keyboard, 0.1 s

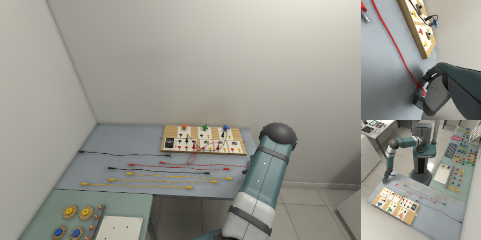R 469 874 605, 43 90 -3, 7 0 100, 0, tips 18 35 105, 20 57 107, 6 43 68. Base. Camera 873, 0 63 77, 100 0 0

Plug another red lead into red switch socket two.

> a1 r11 x1 middle 0 0 -1
